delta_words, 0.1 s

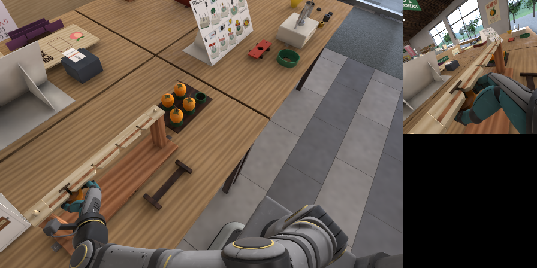R -291 594 217, -83 44 33, 41 11 90, 42, tips 12 8 105, 18 63 105, 3 63 105. Base. Camera 757, 5 82 57, 100 -6 0

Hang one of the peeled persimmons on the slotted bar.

R down 4 tipaway 0 close 15t501512499i500493499m500495499 B500500500
